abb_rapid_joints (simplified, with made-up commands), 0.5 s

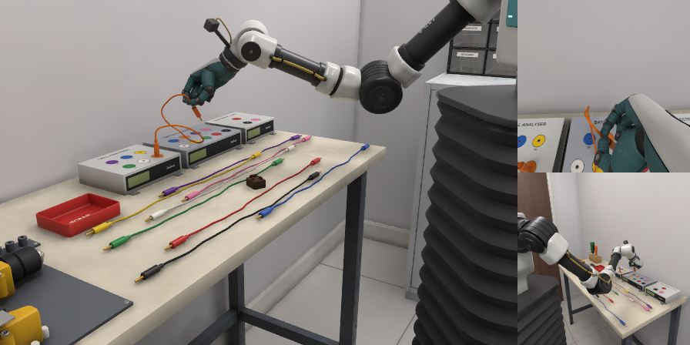R joints 31 25 83 10 -69 68, 625 -427 129, 45 34 -82, 52 -85 -7, 0, tips 17 38 106, 20 52 108, 7 45 65, -10 42 58, -21 41 52. Torso joints 362. Base. Camera 599 807 390, -11 -94 -33, -99 12 -1
MoveAbsJ [30.9,24.5,83.1,10.2,-69.0,68.3], v10, fine, tool0;
g_MoveTo 0.0;
Set_thumb [17.2,37.6,106.3];
Set_index [19.7,51.8,107.9];
Set_middle [6.5,44.9,64.9];
Set_ring [-9.8,42.3,58.0];
Set_little [-21.4,41.2,52.3];
Set_torso [362.1];
Set_base [0.0,0.0,0.0];

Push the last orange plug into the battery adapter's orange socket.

MoveAbsJ [24.4,29.4,76.9,27.6,-38.1,70.2], v150, fine, tool0;
g_MoveTo 0.3;
Set_thumb [18.4,46.5,102.3];
Set_index [21.1,43.4,102.9];
Set_middle [6.5,44.8,63.1];
Set_ring [-9.8,43.3,56.2];
Set_little [-21.5,41.5,51.6];
